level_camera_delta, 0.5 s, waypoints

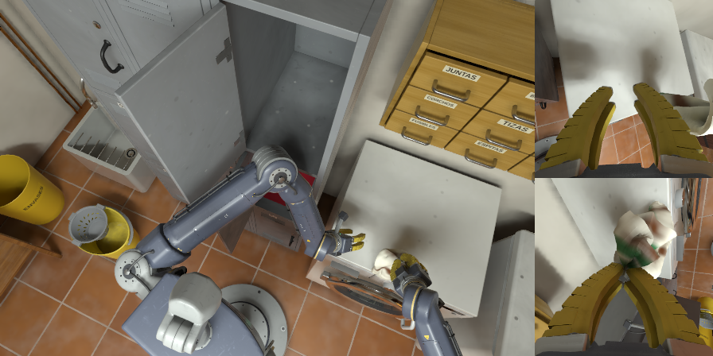R 421 1135 192, 18 79 58, -67 54 -52, 2. L 309 1268 305, 68 69 27, 72 -54 -43, 32. Camera 2229, -1 92 39, 100 1 0

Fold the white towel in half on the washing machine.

R477551477504478481498 L500500500500500500498
